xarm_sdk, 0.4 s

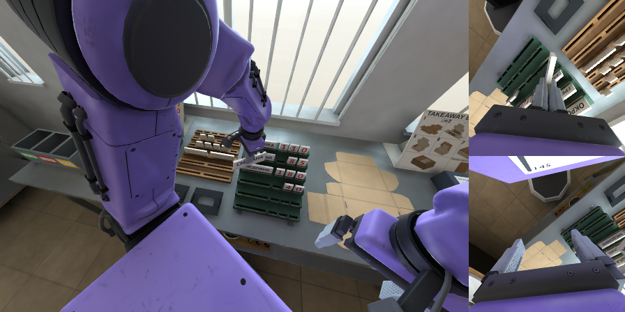R 258 -75 381, 0 0 -100, 0 100 0, 94. L 398 256 241, -1 0 -100, 43 90 0, 7. Base. Head 43 51. Camera 105 52 693, 46 43 -78, 68 -73 0
right.set_servo_cartesian([257.6, -75.5, 381.1, 179.9, -0.1, 180.0])
right.set_gripper_position(850)
left.set_servo_cartesian([397.6, 256.1, 241.5, -180.0, -0.7, 154.6])
left.set_gripper_position(63)
base.move(0.0, 0.0, 0.0)
head.move(43.1, 51.1)

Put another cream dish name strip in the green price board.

right.set_servo_cartesian([257.7, -75.2, 381.0, 179.9, -0.1, 180.0])
left.set_servo_cartesian([408.6, 225.4, 178.6, -179.9, -0.1, 121.4])
left.set_gripper_position(0)
